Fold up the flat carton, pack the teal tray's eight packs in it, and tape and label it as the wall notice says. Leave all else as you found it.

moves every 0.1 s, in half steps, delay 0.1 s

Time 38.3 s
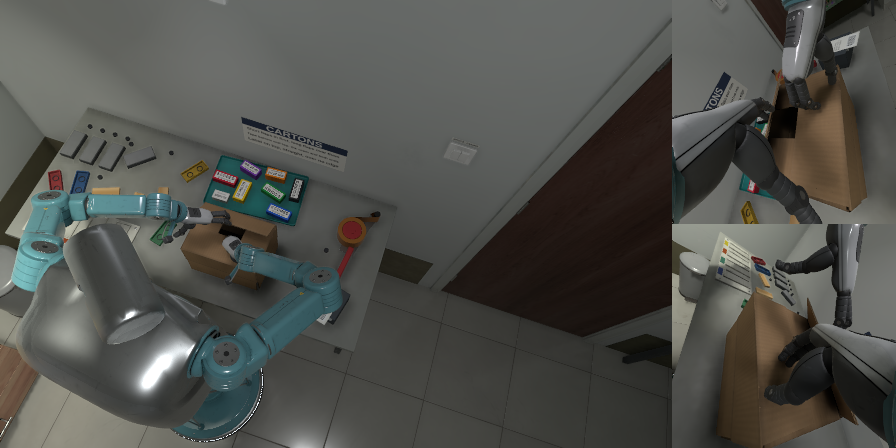C566 R444889390501600500442500582044t515518625i521577625m504578625e512803338 L418880408493600497406492466096t515537606i525369606m504370608e326826399

L492564490m500499500
Rm500500501 L494544494499500506500i497506504
R501512494t499498499 Li496504503
R505484480t499498499 L500478504i496502501
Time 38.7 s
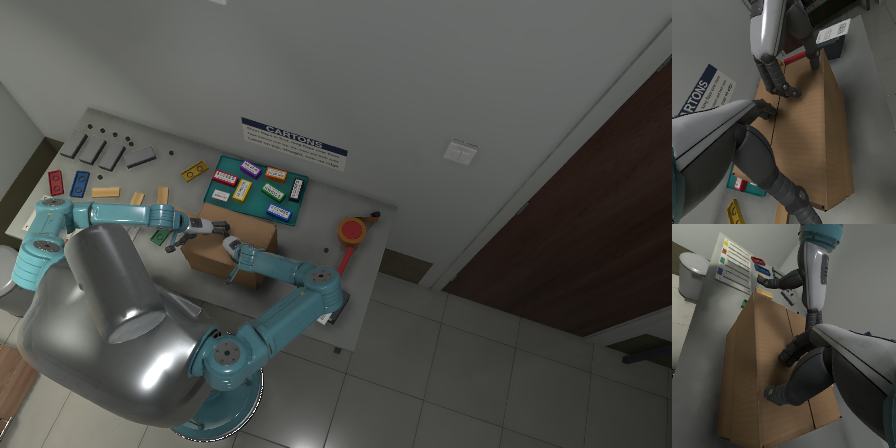C566 R444889390500600500442500582045t515517625i521577625m504577625e512803338 L417891405490599496406490467096t515537606i524374610m504369608e327829396

R508450460 L503440511i496501500
R517424449m500499500e543448468 L504412512i496500499
R529420445t500501500e547438458 L501406503i498499499
R539424447m500499499e549436446 L499406495i499499499
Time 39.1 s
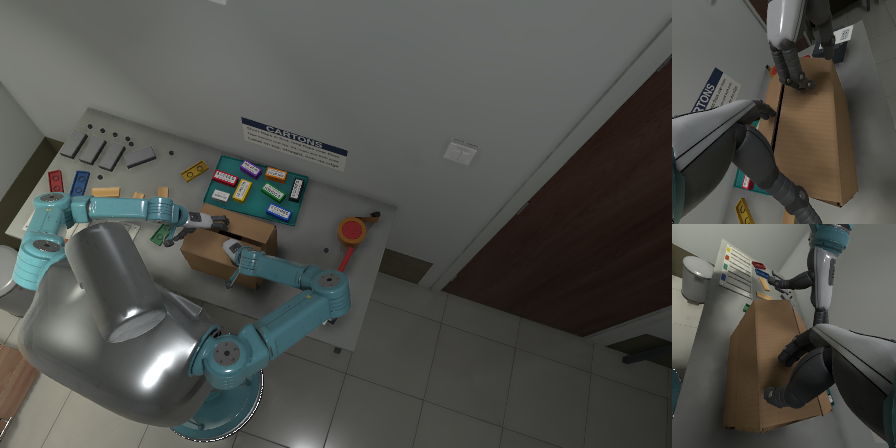C566 R446879383500600500442500582047t515516624i521577625m504578626e518798333 L417880407489599496406489467096t515537606i520374610m504369608e327826399

R545430445m500499499e545438438 L497408489i501497498
R533454461 L497438489i502496498
L499474495i502497498
R501498498
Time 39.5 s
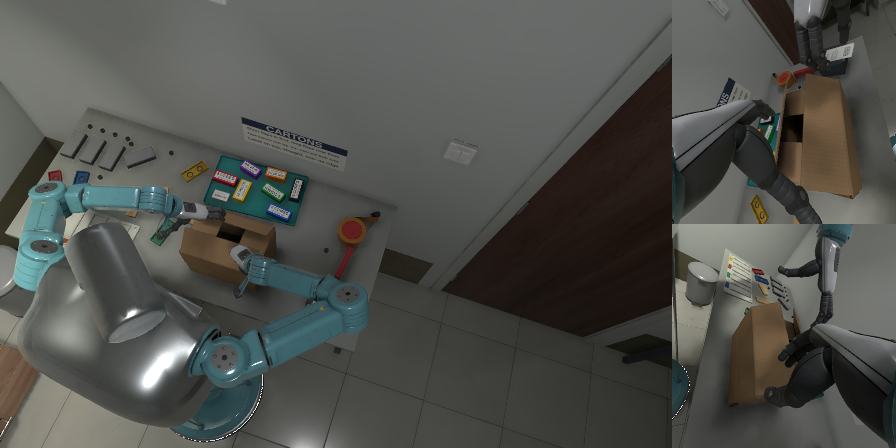C566 R455865373500600500442500582045t515517624i521577625m504577625e527786321 L416862405489599496406488467096t515537606i520371608m504369608e327820403

hold
hold
hold
R501502498
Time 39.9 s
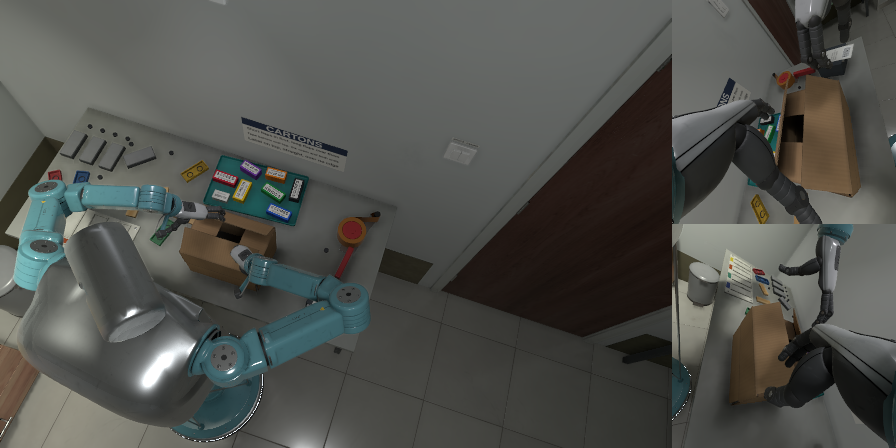C566 R454865373500600500442501581045t515517624i521577625m504577625e526786321 L416862405488599496406488467096t515537606i521370607m504369608e327820403

R501502498 L503502499
hold
hold
L500500500
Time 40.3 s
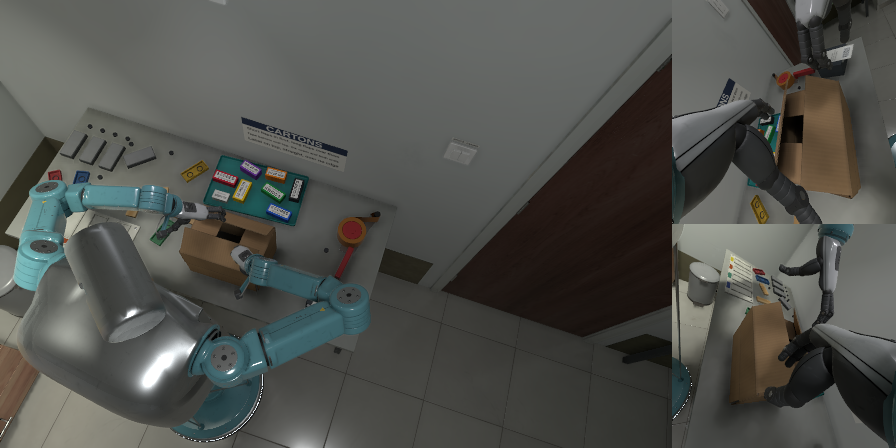C566 R455865372500600500442501581045t515517624i521577625m504577625e527786321 L417862405488599496406488467096t515537606i521370607m504369608e327820403

hold
B500499502
B501495509
B502487519
B503480531
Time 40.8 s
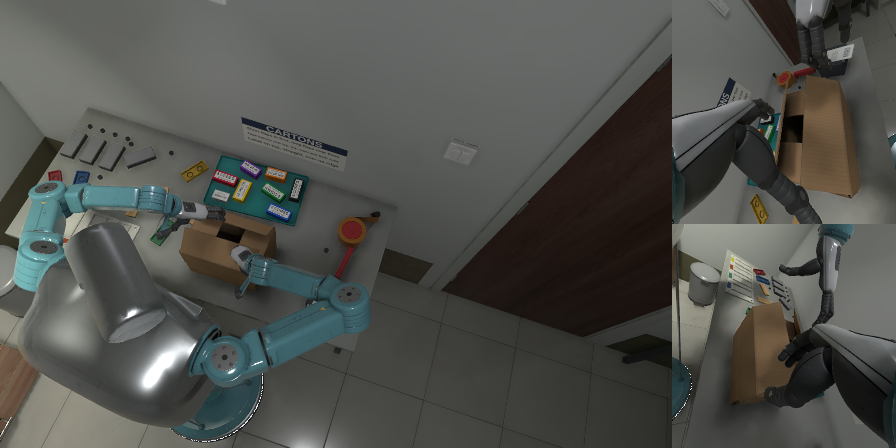C566 R455865373501600500441501581045t515517624i521577625m504577625e527786322 L416862405489599496407488466096t515537606i521370607m504369608e327820402

Ri500499500 B504473542
B506467551
B507462559
B508458566
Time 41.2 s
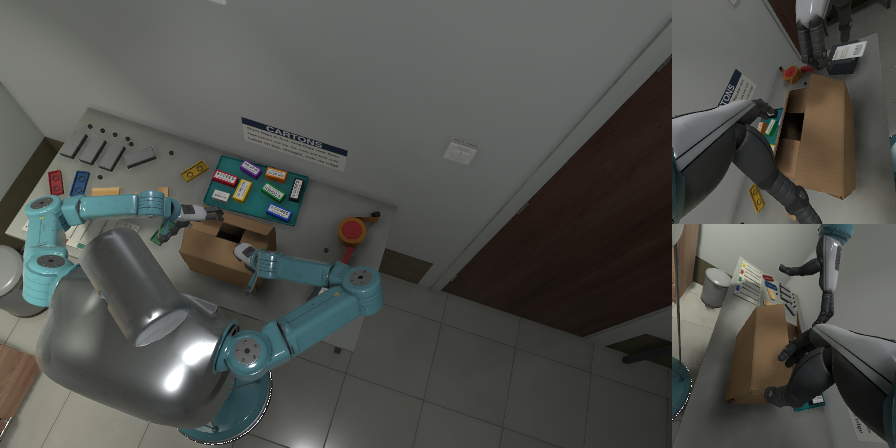C566 R458865376501600500430501571045t515517624i521577625m504577625e539786339 L416862402489599494413488453096t515537606i521370607m504369608e328820384

B509455571
B510453574
B510451576
B509451576
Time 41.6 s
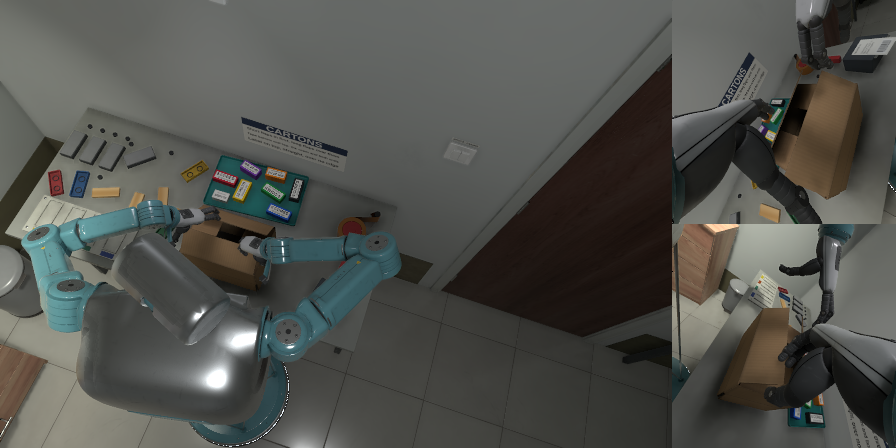C566 R462865382501600500418501557045t515517624i521577625m504577625e547786358 L415862399491599492423488437096t515537606i521370607m504369608e332820367

B509453574
B509456571
B508459565
B507463558
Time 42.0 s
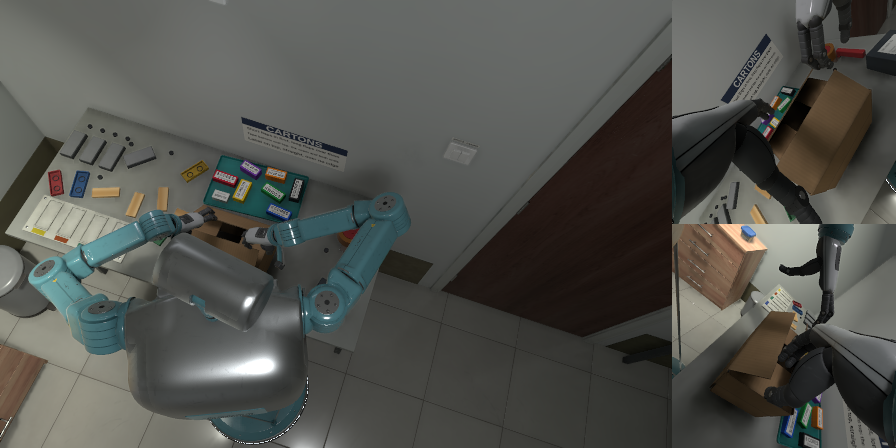C566 R466865389500600500407501536045t515517624i521577625m504577625e554786386 L416862395493599491440488421096t515537606i521370607m504369608e342820345

B506468550
B505474541
B503481531
B502488520
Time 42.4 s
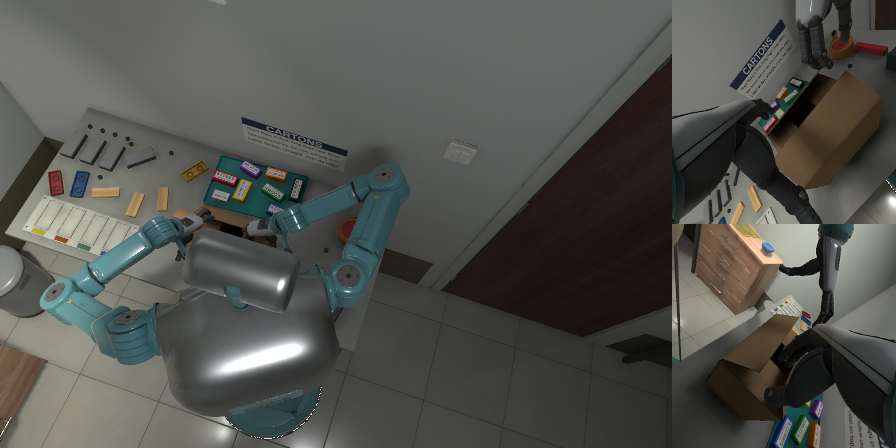C566 R467865395500600500402500521045t515517624i521577625m504577625e554786405 L417862393494599489453488412096t515537606i521370607m504369608e351820332

B500495508
hold
hold
hold
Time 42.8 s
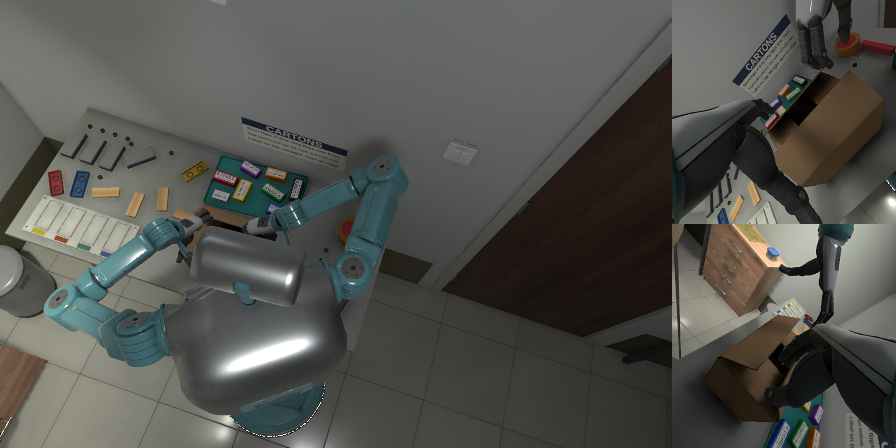C566 R466865396501600500402501517045t515517624i521577625m504577625e554786410 L417862393495599489456488411096t515537606i521370607m504369608e354820329

hold
hold
hold
hold
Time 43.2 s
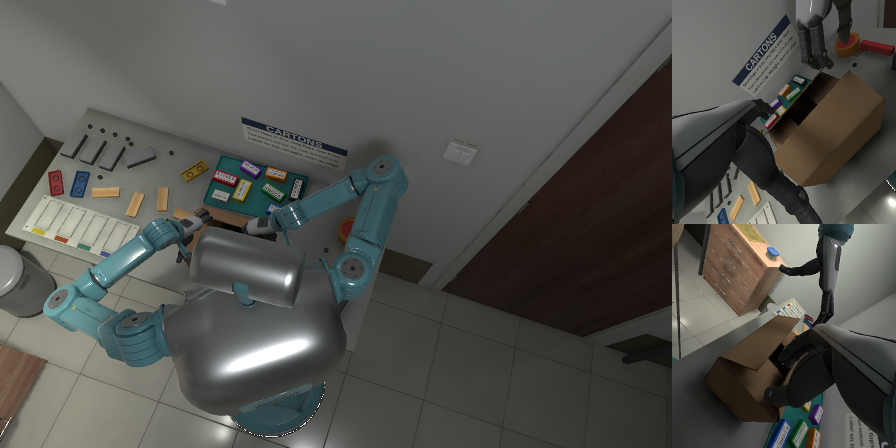C566 R466865396501600500402501518045t515517624i521577625m504577625e554786410 L417862393495599489456488411096t515537606i521370607m504369608e354820329

R501502487507492513500
R502506475516486523500t501506500i500496500m500498500
R504508468520482528500t500502500i500498500
R507508469520482528500t500504500i500497500
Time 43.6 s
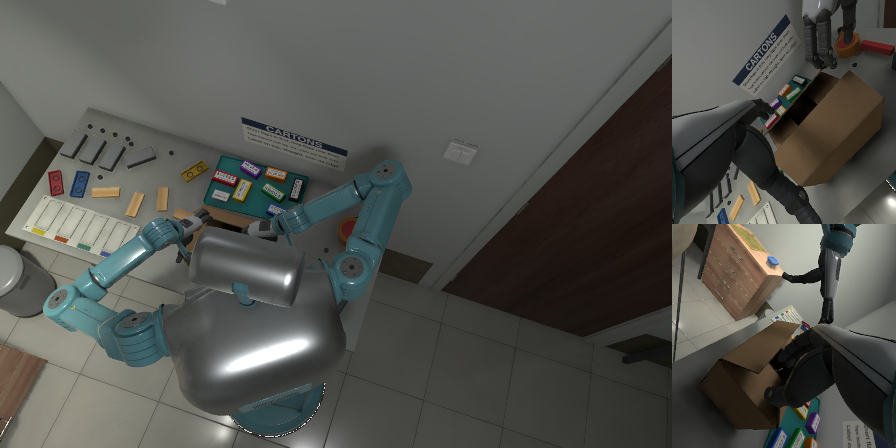C566 R466866394492600505401492512043t515518624i521576625m504577625e558790407 L416862393495599489456488411096t515537606i521370607m504369608e354820329

R510508473519480526500t501511498i500493499m500495499
R510508475519480526500t500499500i500501500m500499500
R516508481519478526500i500502500
R523508486519478524500
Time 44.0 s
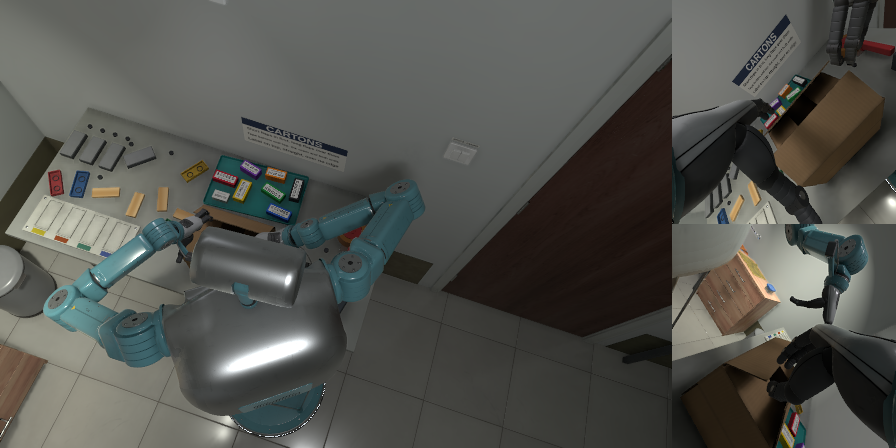C566 R467867388469593518405469494033t516524623i521572625m504573625e572802396 L416862393495599489456488411096t515537606i521370607m504369608e354820329

R530508495518476522500
R532510504518474522500
R539512517515470519500
R546512527514468515500
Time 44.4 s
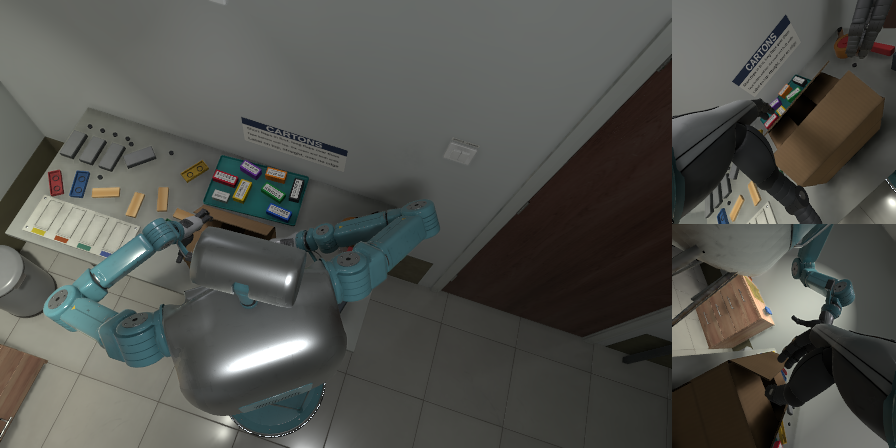C566 R472868387452585522413458475040t515519624i521574625m504574625e580805386 L417862393495599489456488411096t515537606i521370607m504369608e354820329

R549508539512466514500
R547504546511466512500
R541500547510464506500
R534500545511464501500
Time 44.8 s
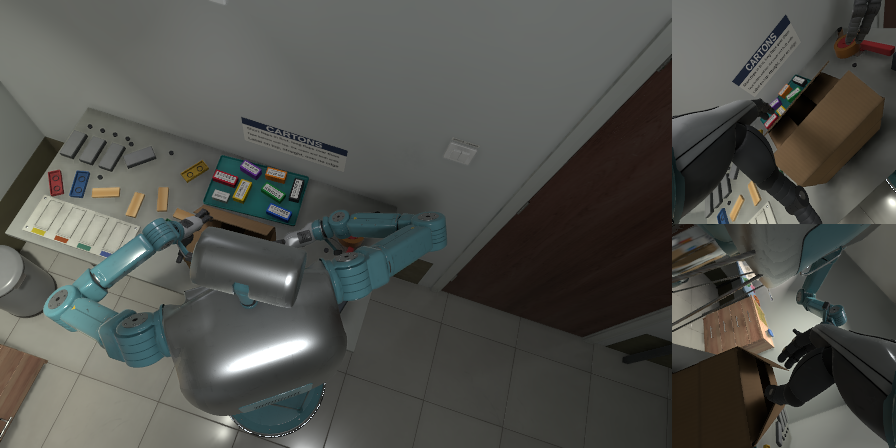C566 R483870396438577515428453448040t515519624i521574625m504574625e584806381 L417862393495599489456488411096t515537606i521370607m504369608e354820329

R525500535510464498500
R517498525511464493500
R510498514512464491500
R505500505512466491500
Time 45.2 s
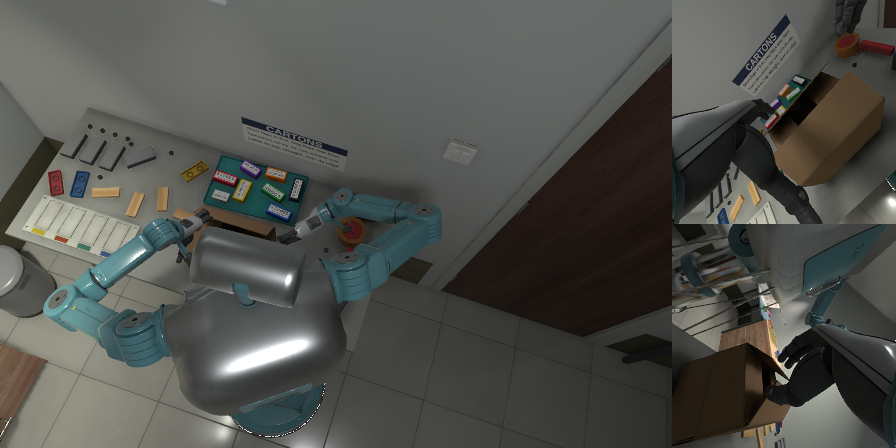C566 R487870402437578506442459430040t515519624i521574625m504574625e580805386 L417862393495599489456488411096t515537606i521370607m504369608e354820329

R503504497512466489500
R504508493512466489500
R506512490512466489500
R507514488512466489500
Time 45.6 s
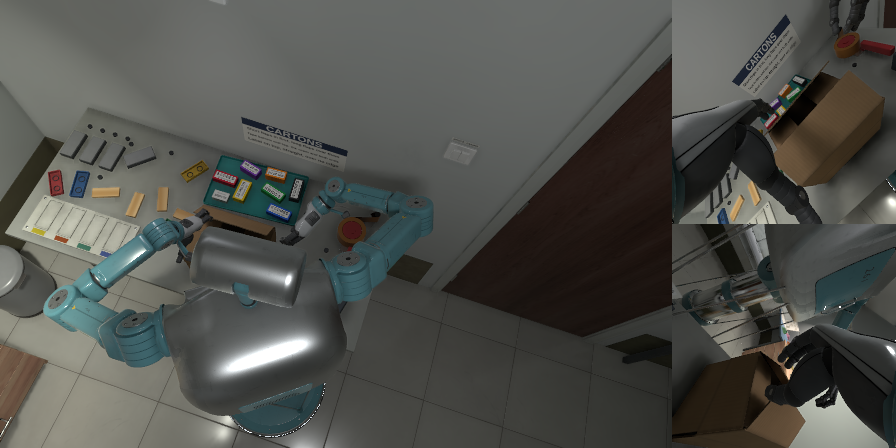C566 R489871402442582498460469414040t515519624i521574625m504574625e575805391 L417862393495599489456488411096t515537606i521370607m504369608e354820329

R509516487514466488500
R511520487512466489500
R515524488512464491500
R520526491512464491500
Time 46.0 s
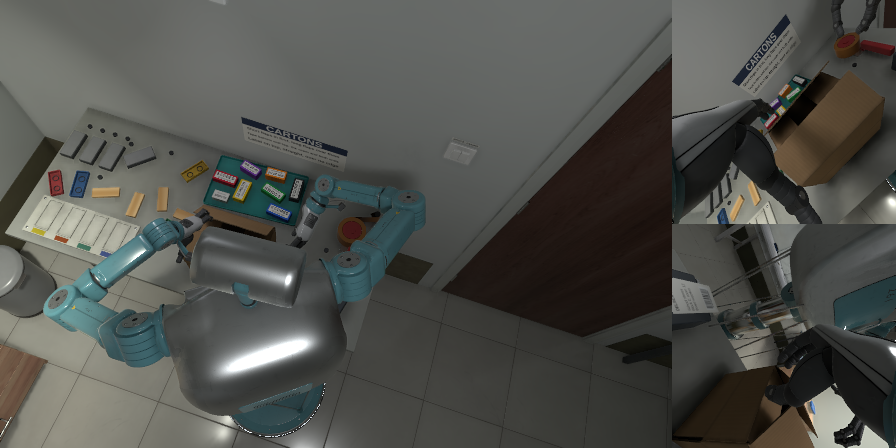C566 R491875398451587491484481403040t515519624i521574625m504574625e569805396 L417862393495599489456488411096t515537606i521370607m504369608e354820329

R523530492512466491500
R527532493510466489500
R530534496510464489500
R533536500512464491500
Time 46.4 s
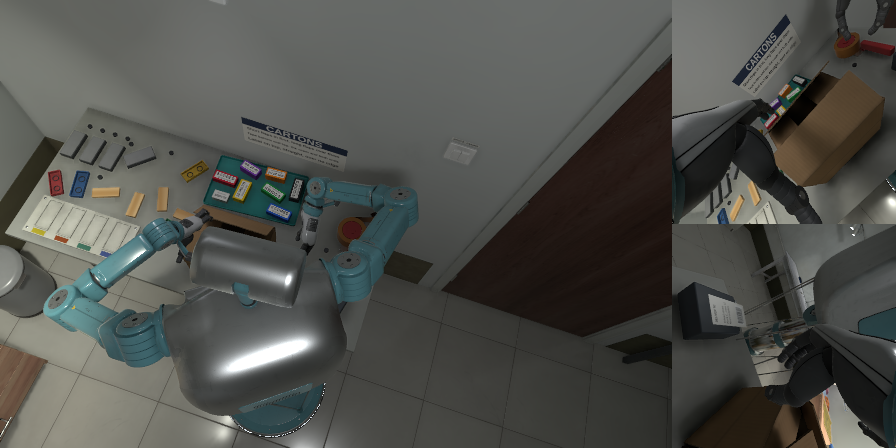C566 R496881397459590488506489401040t515519624i521574625m504574625e566806398 L417862393495599489456488411096t515537606i521370607m504369608e354820329

R538540503512464491500
R542542504510464491500
R543542506510466491500
R545542507510466491500
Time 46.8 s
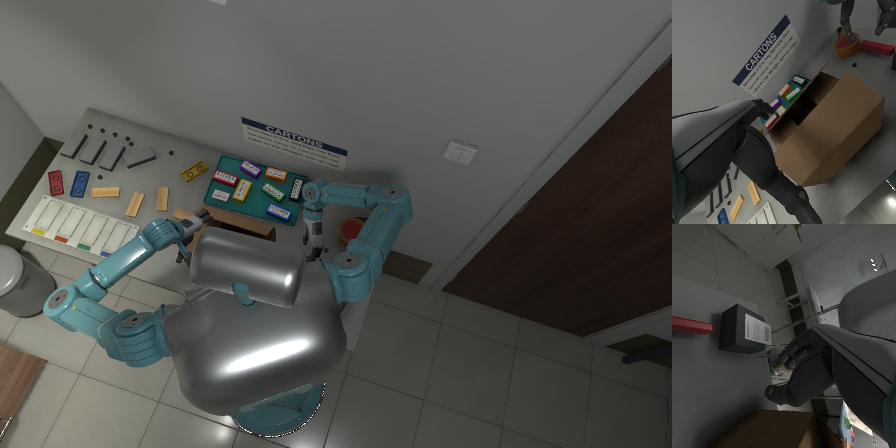C566 R505890397469594485531496405040t515519624i521574625m504574625e562808400 L417862393495599489456488411096t515537606i521370607m504369608e354820329

R548544510512464489500
R551546514512464489500
R553546515512466491500
R556546517512466491500
